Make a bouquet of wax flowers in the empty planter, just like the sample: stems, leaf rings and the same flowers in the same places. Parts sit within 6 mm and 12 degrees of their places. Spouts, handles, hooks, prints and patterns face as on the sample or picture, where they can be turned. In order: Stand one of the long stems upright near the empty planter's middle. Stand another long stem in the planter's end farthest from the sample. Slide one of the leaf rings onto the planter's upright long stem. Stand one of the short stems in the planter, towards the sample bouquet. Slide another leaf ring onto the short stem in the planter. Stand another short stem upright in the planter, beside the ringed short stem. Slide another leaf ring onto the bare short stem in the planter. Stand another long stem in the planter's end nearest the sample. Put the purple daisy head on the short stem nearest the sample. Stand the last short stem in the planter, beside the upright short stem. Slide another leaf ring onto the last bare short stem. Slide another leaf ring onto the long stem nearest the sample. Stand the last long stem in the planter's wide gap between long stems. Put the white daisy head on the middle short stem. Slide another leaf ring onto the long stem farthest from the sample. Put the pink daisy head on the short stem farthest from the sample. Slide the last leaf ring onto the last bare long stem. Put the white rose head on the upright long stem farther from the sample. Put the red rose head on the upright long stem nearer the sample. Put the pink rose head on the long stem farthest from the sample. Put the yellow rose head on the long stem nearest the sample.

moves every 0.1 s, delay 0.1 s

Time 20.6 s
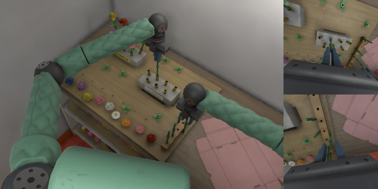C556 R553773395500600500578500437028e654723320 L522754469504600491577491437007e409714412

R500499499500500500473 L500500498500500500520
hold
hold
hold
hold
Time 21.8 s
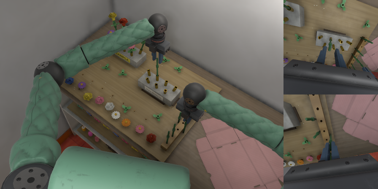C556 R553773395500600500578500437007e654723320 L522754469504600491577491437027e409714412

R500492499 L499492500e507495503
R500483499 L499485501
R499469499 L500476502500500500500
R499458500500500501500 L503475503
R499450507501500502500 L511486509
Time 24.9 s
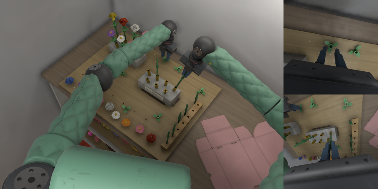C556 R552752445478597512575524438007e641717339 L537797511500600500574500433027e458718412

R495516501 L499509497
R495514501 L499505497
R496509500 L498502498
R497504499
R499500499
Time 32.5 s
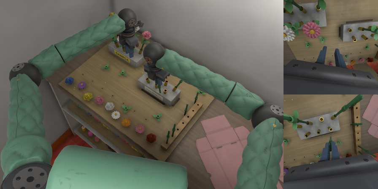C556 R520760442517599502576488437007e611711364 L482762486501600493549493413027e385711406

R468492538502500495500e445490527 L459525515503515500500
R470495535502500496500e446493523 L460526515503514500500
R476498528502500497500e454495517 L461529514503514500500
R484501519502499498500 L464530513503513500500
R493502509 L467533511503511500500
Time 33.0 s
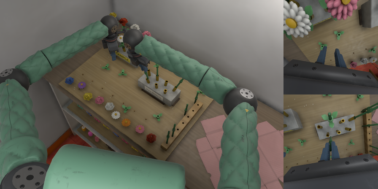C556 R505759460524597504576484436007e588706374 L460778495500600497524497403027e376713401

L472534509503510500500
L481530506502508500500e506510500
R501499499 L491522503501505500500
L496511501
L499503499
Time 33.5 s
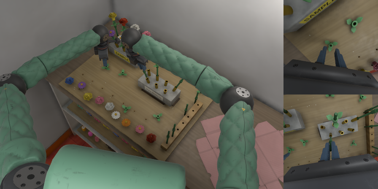C556 R504759461524597505576484437007e588706374 L451793498501600500512499401027e373717398

R500499498
L501498499
hold
hold
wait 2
R500498498
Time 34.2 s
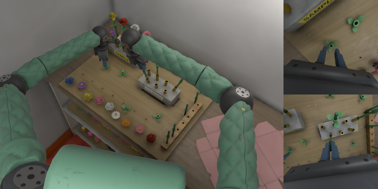C556 R504759461524597505576484437007e588706374 L451793498501600500512500401027e373717398

L501497498
R501498498
hold
R501498498
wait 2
R502502499 L501500498
R503507500500501500500 L500503498500499501500
R504510500 L500507498500497501500
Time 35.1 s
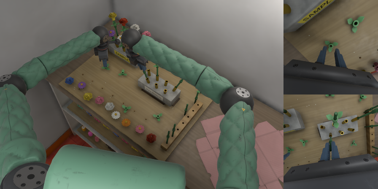C556 R505761461524597505575484436007e588707374 L451794498500600500513500401027e374717398

R504510499 L500510498501496500500
R505513499 L500511498501497500500
R505515499 L500510498500498500500
R505514499 L501507499
R504510499 L500503499
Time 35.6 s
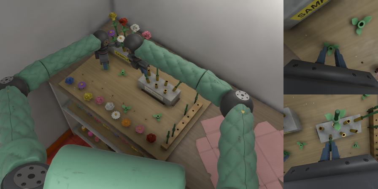C556 R507769461524597505575485436007e588710373 L451800498500600500518500402027e375720398

hold
L500498499
R501499498500500499520 L501498499500500501489
L501498499
hold
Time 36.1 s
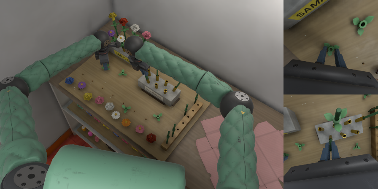C556 R507770461524597505575484436008e589710373 L451800498499600500518500402024e375720398

hold
R500498499
hold
hold
hold
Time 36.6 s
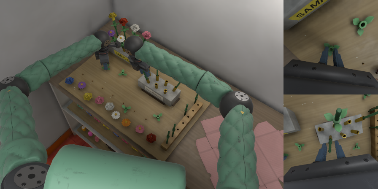C556 R507770461525597505575484436027e588710373 L451800498499600500518500402017e375720398

hold
R499492498 L501491498
R497484497 L503483497500499499500
R495476496 L511473491500495498500
R496472494500500501500e493494504 L521467484500491497500
R508476487500500502500 L530464478499488495500e503496503
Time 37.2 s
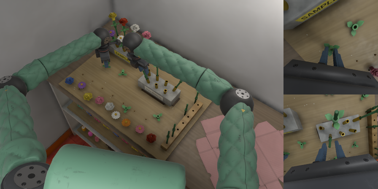C556 R505762460524597505575484436027e589707374 L455791495502600500524500403017e373718398

R523486478499500503500 L535464475499486493500
R534496472499500504500 L536466475499485493500
R539501469499500505500 L537468475499484493500
R540503469499500506500e542515476 L535470476499484493500
R540506468498500506500e542516473 L535470475498483493500
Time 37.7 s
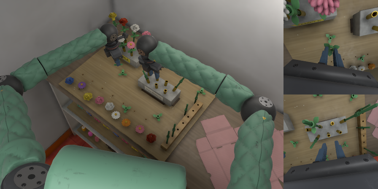C556 R523760446516599504576490436027e612710363 L474773482515599501550494414017e371717397

R539508468498500506500e540516471 L536470474498483493500
R540508469498500506500e539515469 L537470474499484493500
R541510469498500506500 L539471473499485493500
R541511469499500506500 L538474474499487494500e515503507
R540513470499500505500 L532482478499491496500
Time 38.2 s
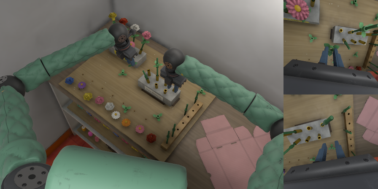C556 R544765430505600502577497437027e635717344 L494759468526597505572484432017e373717398

R537513472499500504500 L523489484500494497500
R528514478499500503500 L513496491500497498500
R519511486499500502500
R510507492
R503502497
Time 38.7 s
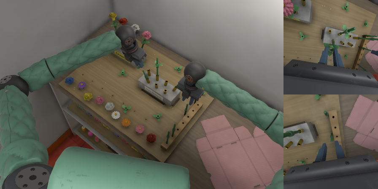C556 R557772420500600500578500437027e647720331 L500757464528596506575482436017e375718399

L500499499
hold
hold
hold
R501500498 L502499494
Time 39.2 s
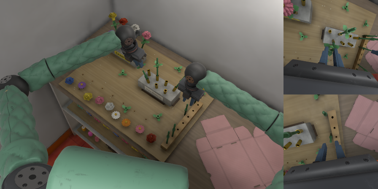C556 R557772420500600500577500437027e647720331 L500757464528596506575482436017e375718399

R501502499 L504501490499500500500
R501506499 L506505489498500501500
R501509499 L507508489
R501512499 L506509493
R501513499 L505509497
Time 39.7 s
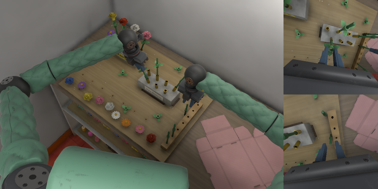C556 R557776420500600500578500437027e647722330 L503760460527596504575482436017e376720398

R500514498 L505512499
R500512498 L506516499
R500509499 L507519499
R501506499 L507519500
R501504499 L505514500
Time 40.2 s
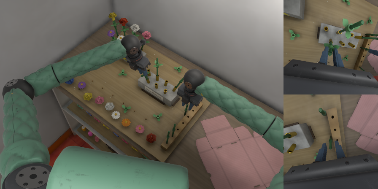C556 R557783420500600500577500437027e646724330 L506770460527596504575482436017e379725398

R501502499 L503508499
R500500499 L502502499
hold
R500499498500500501473 L501498499500499500510
hold
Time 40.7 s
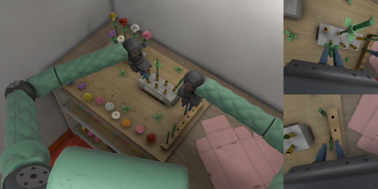C556 R557784420500600500577500437024e646725329 L507772460527596504575481437017e380726398

R501499499500500500500 L501499498500500500500
hold
L500498499
hold
hold
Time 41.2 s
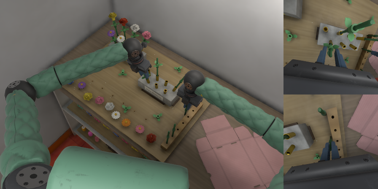C556 R557784420500600500577500437007e646725329 L507772460527596504575481437027e380726398

hold
R500491499 L499492498
R500481499 L497485497e501493504
R499468499 L493474497
R497460501 L489469496
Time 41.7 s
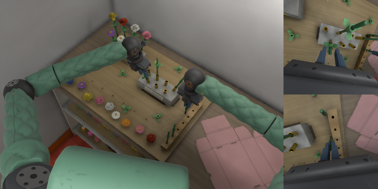C556 R557779420500600500578500437007e646723330 L506769460527596504575481437027e379724398

R486461509502500499500 L483475496500502502500
R473466518503500497500 L476488497500504503500
R463472525504500496500 L469506507500506505500
R459476529505500496500e461493539 L466520518500508506500
R457481530505500496500e458494538 L468528524500510508500
